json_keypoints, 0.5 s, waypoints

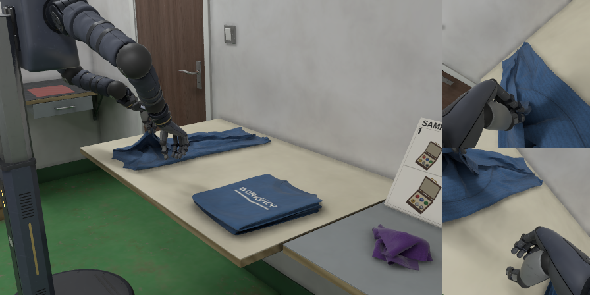R 342 -298 908, -14 -4 -99, 96 25 -14, 25, tips 15 27 124, 21 67 125, 4 67 126, -12 67 121, -28 69 109. L 424 -10 918, 14 -1 -99, -99 3 -14, 0, tips 15 -38 126, 22 -52 126, 3 -51 126, -13 -47 122, -28 -49 109. Base. Camera -461 -1734 1489, 55 77 -32, 81 -59 -2
{"right": {"points": [358.1, -292.7, 1026.3, 320.0, -303.2, 910.8, 363.1, -292.1, 904.3], "thumb": [14.9, 26.8, 124.3], "index": [20.8, 66.6, 125.3], "middle": [4.1, 66.9, 125.6], "ring": [-12.2, 66.7, 121.5], "little": [-27.8, 69.2, 109.0]}, "left": {"points": [408.1, -8.7, 1036.9, 414.4, -9.2, 916.7, 434.2, -9.9, 919.4], "thumb": [14.5, -38.1, 125.7], "index": [22.0, -51.6, 126.0], "middle": [3.4, -50.8, 125.7], "ring": [-12.8, -47.2, 121.9], "little": [-27.9, -49.4, 109.1]}, "base": [0.0, 0.0, 0.000]}

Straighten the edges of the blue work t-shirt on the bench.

{"right": {"points": [358.2, -292.7, 1026.4, 319.7, -303.3, 910.9, 363.6, -292.0, 904.3], "thumb": [15.3, 26.9, 123.9], "index": [21.0, 67.0, 125.4], "middle": [4.1, 66.9, 125.7], "ring": [-12.6, 67.1, 121.1], "little": [-27.9, 69.4, 109.0]}, "left": {"points": [397.6, -40.3, 1001.2, 407.8, -40.3, 881.2, 428.0, -39.4, 884.6], "thumb": [17.3, -62.4, 116.7], "index": [20.3, -38.2, 121.0], "middle": [4.5, -45.2, 123.3], "ring": [-12.7, -47.9, 121.9], "little": [-27.7, -49.8, 109.3]}, "base": [0.1, 0.0, 0.000]}
